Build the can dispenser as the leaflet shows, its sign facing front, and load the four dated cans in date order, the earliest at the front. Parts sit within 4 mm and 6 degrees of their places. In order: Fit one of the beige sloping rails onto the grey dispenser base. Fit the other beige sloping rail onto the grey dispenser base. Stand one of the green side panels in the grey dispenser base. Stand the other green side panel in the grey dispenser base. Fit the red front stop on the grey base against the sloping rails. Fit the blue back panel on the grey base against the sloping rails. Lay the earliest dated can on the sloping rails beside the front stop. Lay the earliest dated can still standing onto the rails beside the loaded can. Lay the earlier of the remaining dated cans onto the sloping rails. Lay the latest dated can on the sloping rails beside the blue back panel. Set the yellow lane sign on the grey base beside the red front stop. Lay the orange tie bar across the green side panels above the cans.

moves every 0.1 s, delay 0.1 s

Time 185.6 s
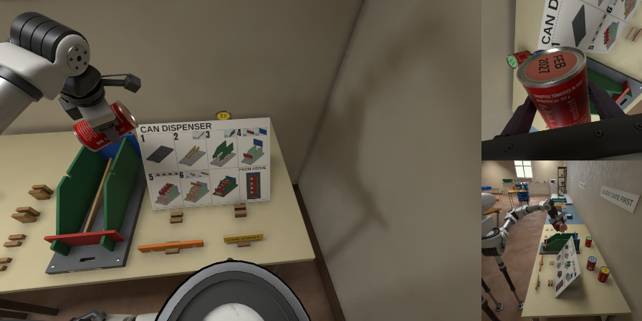C548 R418579345474590534555543428074e413555245 E495548

R453512464487512503500
R455519466487513503500
R459525468486514503500
R464532472486514503500
R470539477485514503500
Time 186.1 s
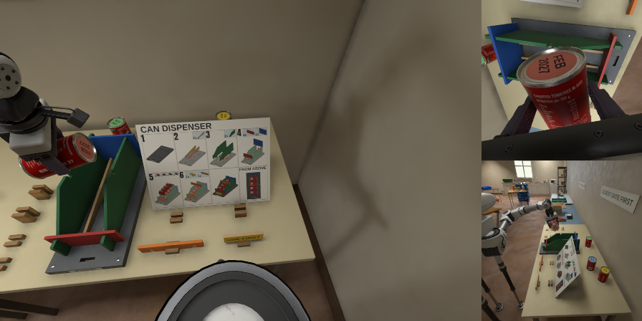C548 R396589328476595517535525410074e413559233 E495548

R477546481485514503500
R483551486486514503500
R489549490488512502500
R495541495491509502500
R498526498494506502500
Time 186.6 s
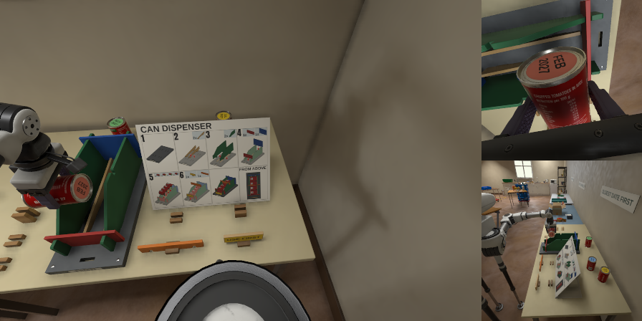C548 R386613320474597500513504401074e413566231 E495548

R500511499
hold
hold
hold
R504503498500499500500
R507507496
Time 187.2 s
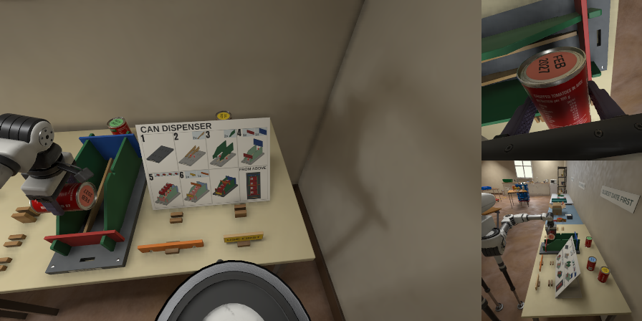C548 R386618320473596498509500400074e412568232 E495548

R506514496499499500500
R503518498
R501525500e499517499
R500529500e499520500
R500532500e499519499
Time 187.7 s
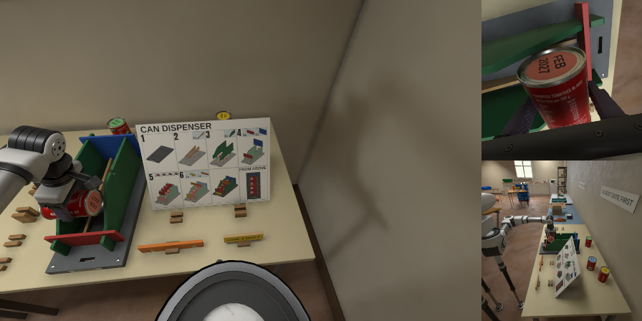C548 R388626319473596497510499400074e412572231 E495548

R500531500
R500528500
R500523499
R500517500
R500513499
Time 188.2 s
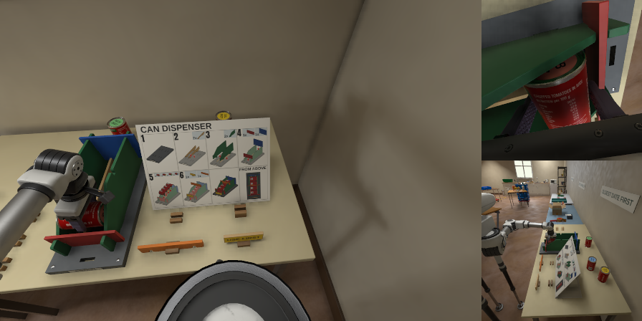C548 R388642319473596497510499400074e412580231 E495548

R501506500
hold
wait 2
R500501500500500500510
R500501500500500500507
hold
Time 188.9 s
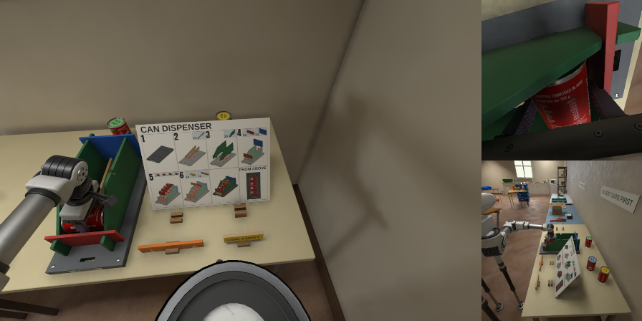C548 R388646319473596497510499400074e412582231 E495548

hold
hold
hold
R500493500
R500481500
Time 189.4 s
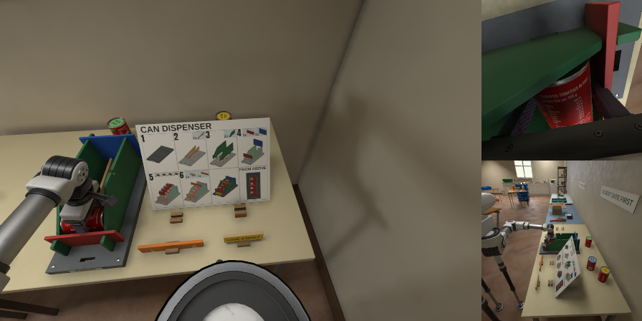C548 R388646319473596497510499400081e412582231 E495548

R500465500
R500453500
R500446500
R500445500e501475502
R501450500
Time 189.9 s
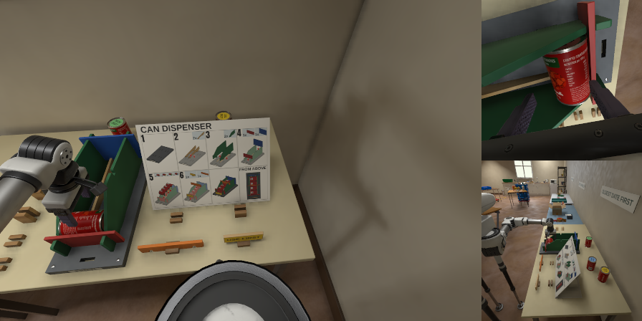C548 R388628319473596497510500400081e412572231 E495548

R501460500
R500474501
R500489500
R500498500
hold
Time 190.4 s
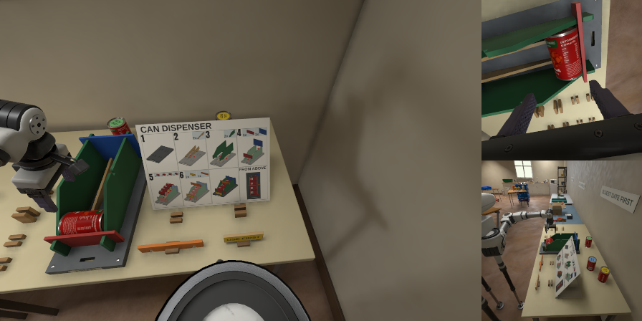C548 R388610319473596497510499401081e413564232 E495548

hold
B500501500
B502504500
B504508500
B505512500
B507516500
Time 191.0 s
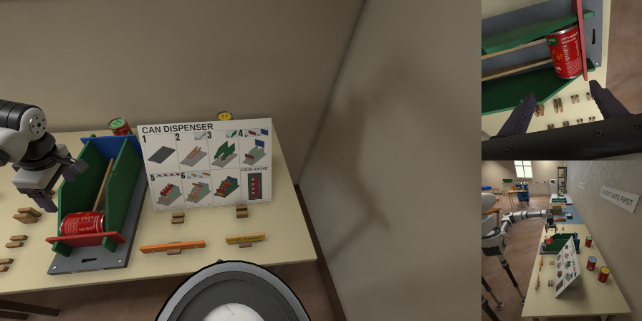C548 R388611319473596497510499401081e413564232 E495548

B509521501
B511525501
B512529501
B514532500
B515535500
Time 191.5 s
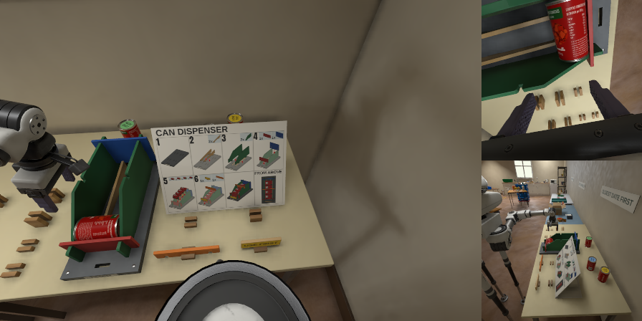C548 R388611319473596497510499401081e414564231 E495548

B516537500
B517540501
B518542501
B519544501
B520546501
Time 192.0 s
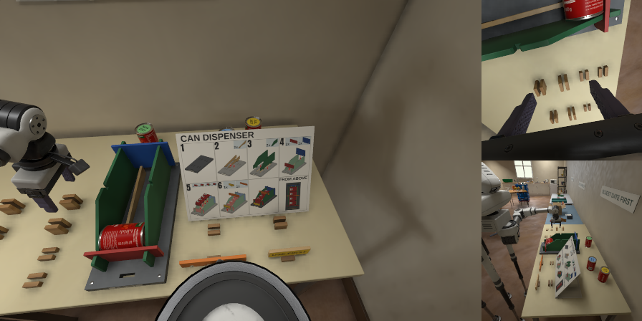C548 R388611319473596497510499401081e413564232 E495548

B520547501
B521548501
B521548501
B521547501
B520547500
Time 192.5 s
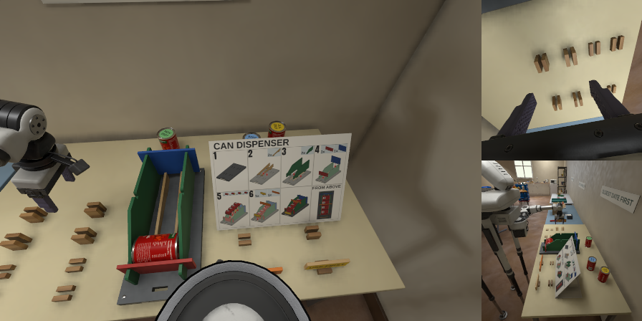C548 R388611319473596497510499401081e415564231 E495548

B520546500
B519545501
B518543501
B517541501
B517538500
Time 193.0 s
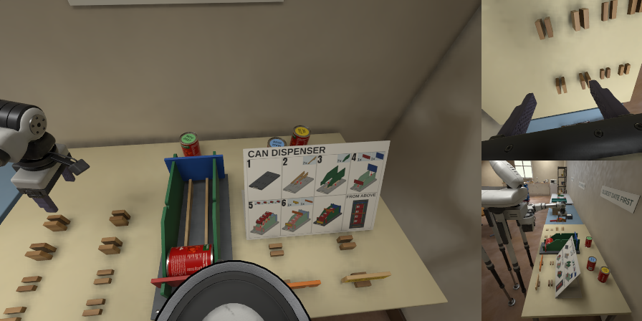C548 R388611319473596497510499401081e415564231 E495548

B516535501
B514532501
B512529501
B511526500
B509522500
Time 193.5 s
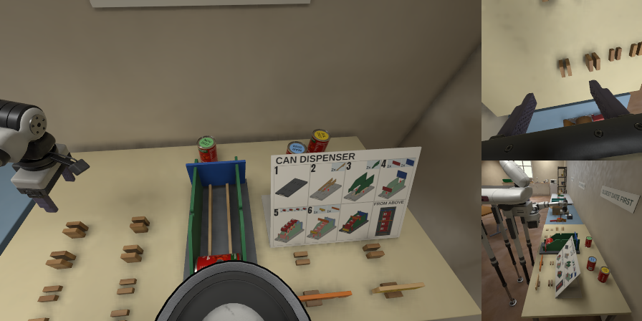C548 R388611319473596497510499401081e414564231 E495548

B508518500
B506513500
B504509500
hold
hold
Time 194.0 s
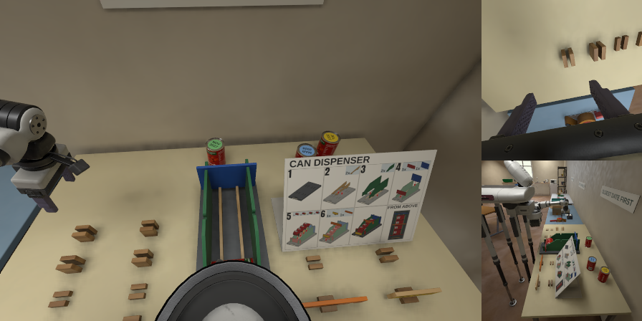C548 R388611319473596497510499401081e413564232 E495548

hold
hold
hold
hold
hold
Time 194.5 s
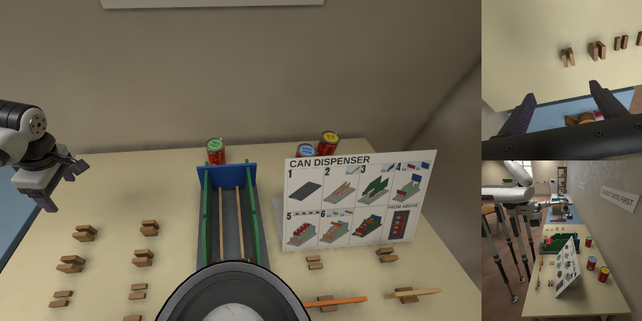C548 R388611319473596497510499401081e413564232 E495548

R513500505500500499511
R527501511500499498500
R542502517501499497500e499492515
R551502520501498496500e500486517
R556502522501498495500e500487522
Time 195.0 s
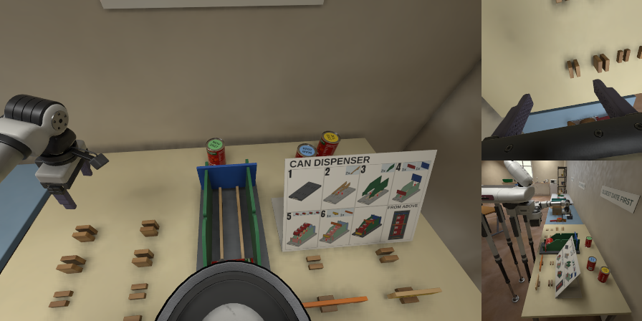C548 R400611324476597497511500401092e412563235 E495548

R556502523501498495500
R556502523501499495500
R556501522501499495500
R556501522501498494500
R556502522501498495500
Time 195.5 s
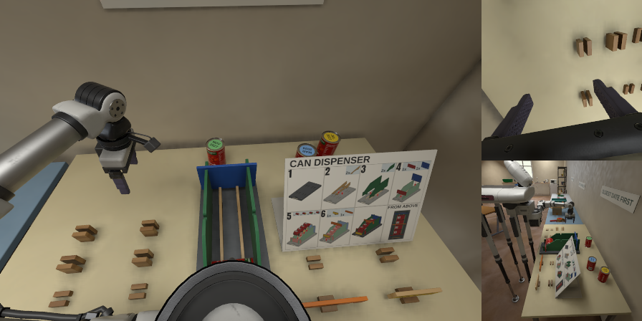C548 R428612335484599498514501401092e412559248 E495548

R556503523501498495500
R556502522501499495500
R555502522502499495500
R556502522502498495500
R556502523501498495500
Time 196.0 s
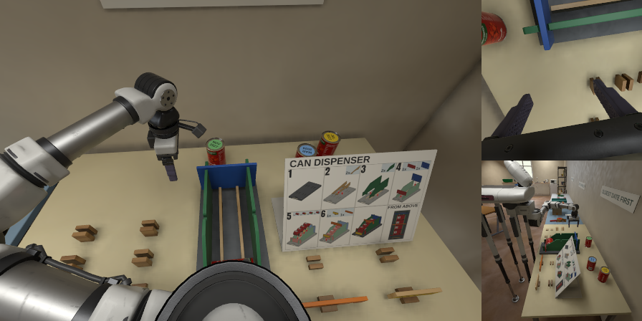C548 R456613346492600500517501402092e414559267 E495548

R556501523501498495500e514507544
R555501523501499495500e516505542
R555502522502499495500e519504541
R556502522502498495500
R556501522502498495500
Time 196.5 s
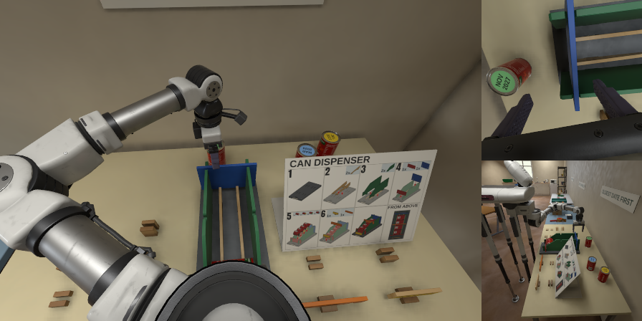C548 R485614358500600502520502402092e422561289 E495548

R556501523501498495500
R556501522501499495500
R556502522501499494500
R555502522502498495500
R555501523502498495500
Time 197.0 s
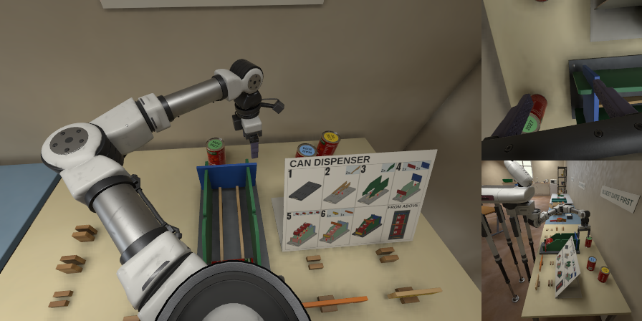C548 R513615369509600503524501403092e436562309 E495548

R556501523502498495500
R556501523501498495500
R556501522501498495500
R556501522502499495500
R555501522502499495500
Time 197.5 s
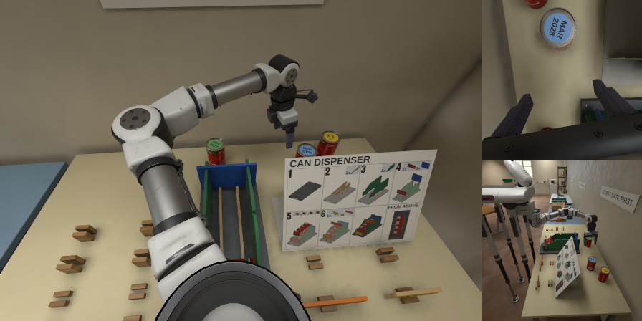C548 R541615380517598505527501404092e456564324 E495548

R555501523502498495500
R555501523502498495500
R556501523502498495500
R556501523502498495500
R556502523502498495500
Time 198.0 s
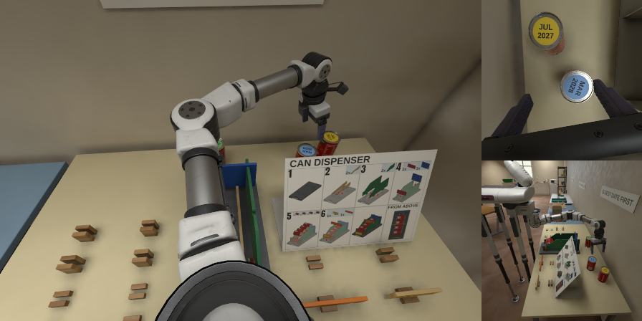C548 R569616392524597508530501405092e479566334 E495548

R554505522502498494500
R549515520502498494500
R542527518502498494500
R527533513502498495500
R513531507501499496500
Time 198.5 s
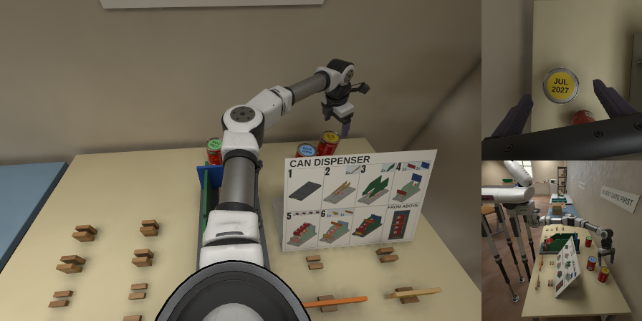C548 R594624401533594511533500406092e504571337 E495548

R503519503
R500507501501500499500
hold
R499500500
hold
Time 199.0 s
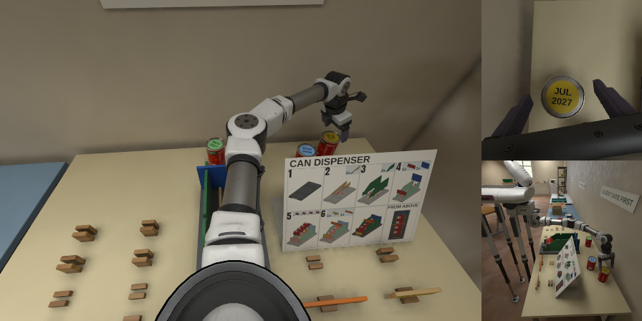C548 R596630403535593513534500406092e506577337 E495548

R499506501
R496515501
R495524501
R497529501
R499528501
R500523501
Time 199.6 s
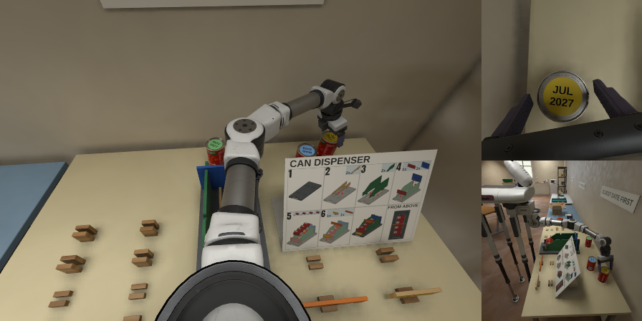C548 R595638403535593513534500406092e505581337 E495548

R500514500
R500507500
hold
hold
hold
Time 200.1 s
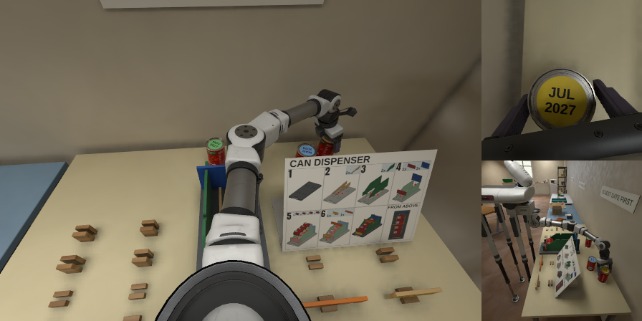C548 R595645403535593513534500406092e506584337 E495548

R500499500500500500460
R500500500500500500460
R500500500500500500460
hold
R500500500500500500460
R500500500500500500490
R500492500500500500490
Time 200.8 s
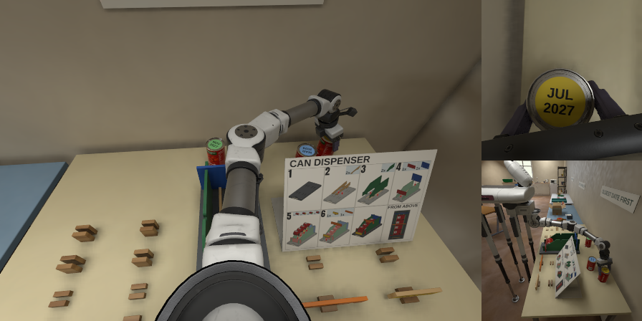C548 R595645403535593513534500406074e506584337 E495548

R500479500499500500490
R500461499
R500446498
R500440494
R501441486
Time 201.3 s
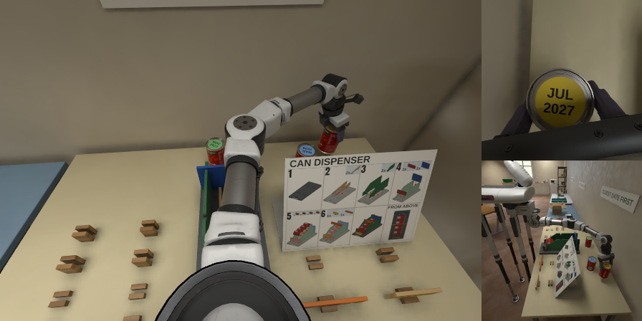C548 R595629403535593512534500406074e505578337 E495548

R502448474
R503455463e480481498
R503466460e481485498
R503477464
R502487475500500500500
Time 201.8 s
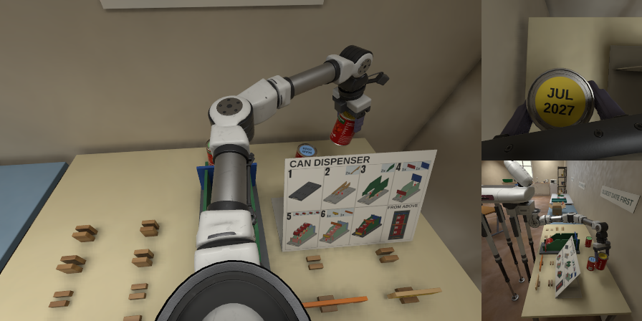C548 R596608390535593513534500406074e498566337 E495548

R501494487
hold
hold
hold
R500498500 B499502500
B496508500
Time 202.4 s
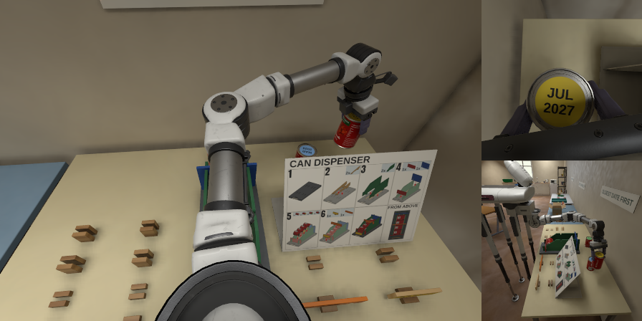C548 R596605383535593513534500406074e495563336 E495548

B493517499
B489526498
B486533498
B483537498
B483539498
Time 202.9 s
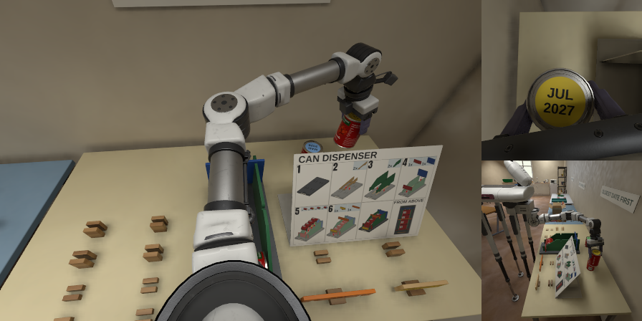C548 R596605383535593512534500406074e495563336 E495548

B483539498
B484536498
B486531498
B490523499
B494515499
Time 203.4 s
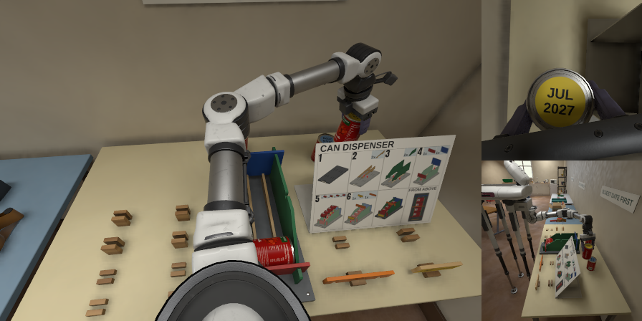C548 R596605383535593513534500406074e496564336 E495548

hold
hold
hold
hold
hold
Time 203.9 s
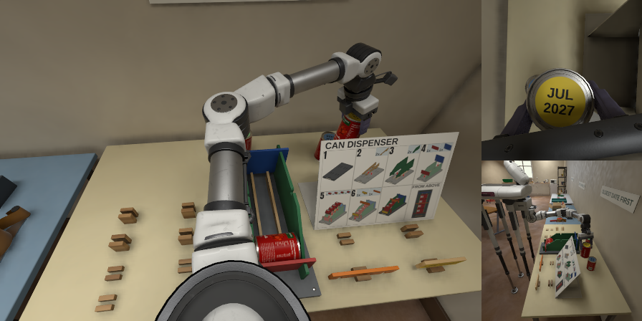C548 R596605383535593513534500406074e496564336 E495548

hold
hold
R499496500
R495486499500501500500
R487475500
R471472500500502500500
